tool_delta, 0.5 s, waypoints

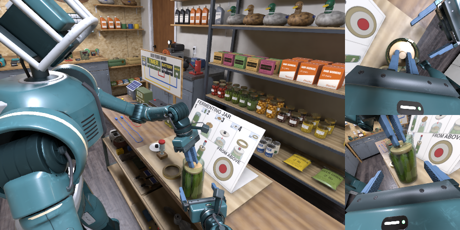R 95 537 504, -17 17 97, 98 0 17, 110. L 83 488 588, 29 94 -20, -59 1 -81, 19. Camera 663, 0 44 90, 100 -1 0

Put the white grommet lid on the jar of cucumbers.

R500500500 L503500490501500498513
